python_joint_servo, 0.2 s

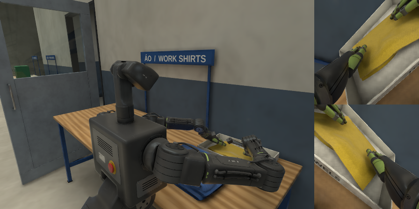R joints 74 35 -82 73 58 -52 34, 648 -190 4, 1 0 -100, 98 20 1, 30, tips 56 104 74, 27 144 97, 5 154 101, -18 145 98, -40 123 85. L joints 73 15 -81 63 49 -57 44, 657 44 2, 1 -1 -100, -98 19 -1, 30, tips 55 -104 74, 27 -144 97, 4 -153 101, -17 -144 97, -40 -121 88. Torso joints 347. Base. Camera -301 -581 619, 61 75 -26, 77 -64 -3
right.servo_j([1.291, 0.612, -1.437, 1.265, 1.017, -0.899, 0.588])
right.gripper.move(0.030)
right.move_thumb(0.056, 0.104, 0.074)
right.move_index(0.027, 0.144, 0.097)
right.move_middle(0.005, 0.154, 0.101)
right.move_ring(-0.018, 0.145, 0.098)
right.move_little(-0.040, 0.123, 0.085)
left.servo_j([1.281, 0.261, -1.411, 1.094, 0.848, -0.995, 0.773])
left.gripper.move(0.030)
left.move_thumb(0.055, -0.104, 0.074)
left.move_index(0.027, -0.144, 0.097)
left.move_middle(0.004, -0.153, 0.101)
left.move_ring(-0.017, -0.144, 0.097)
left.move_little(-0.040, -0.121, 0.088)
torso.move(0.347)
base.move(0.000, 0.000, 0.000)

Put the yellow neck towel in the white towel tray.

right.servo_j([1.294, 0.585, -1.432, 1.209, 1.037, -0.892, 0.551])
right.move_thumb(0.055, 0.104, 0.075)
right.move_index(0.026, 0.143, 0.097)
right.move_middle(0.005, 0.154, 0.102)
left.servo_j([1.282, 0.257, -1.410, 1.086, 0.858, -0.998, 0.765])
left.gripper.move(0.029)
left.move_thumb(0.056, -0.104, 0.075)
left.move_middle(0.003, -0.151, 0.104)
left.move_ring(-0.018, -0.145, 0.097)
left.move_little(-0.039, -0.123, 0.085)
